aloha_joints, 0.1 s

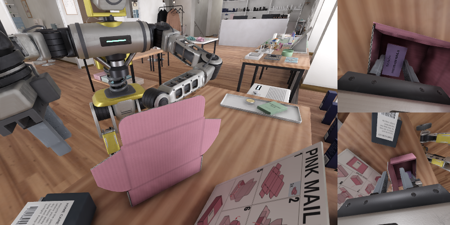R joints 91 42 -74 82 -81 99 -48, 505 -202 1046, -2 21 -98, -100 0 2, 33. L joints 71 17 -89 90 -111 93 -15, 423 48 827, 0 14 -99, 100 2 0, 48. Torso joints 406. Base. Camera 787 -127 1231, -76 39 -52, 47 88 -3
[1.235, 0.293, -1.560, 1.568, -1.931, 1.619, -0.266, 0.43, 1.589, 0.735, -1.299, 1.431, -1.421, 1.729, -0.837, 0.30, 0.406, 0.000, 0.000, 0.000]

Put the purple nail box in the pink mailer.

[1.198, 0.283, -1.588, 1.531, -1.967, 1.571, -0.277, 0.42, 1.589, 0.736, -1.299, 1.432, -1.421, 1.729, -0.837, 0.30, 0.407, 0.000, 0.000, 0.000]
